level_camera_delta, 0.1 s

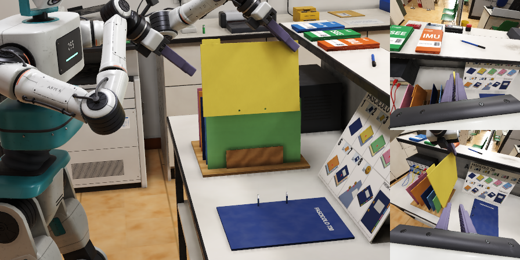R -35 412 1701, 67 67 32, 40 4 -92, 24. L 277 401 1883, 71 70 0, 21 -22 -95, 4. Base. Camera 786, -1 33 95, 100 4 0

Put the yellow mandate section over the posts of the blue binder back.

R500500500 L485544476510492508497 B500500500
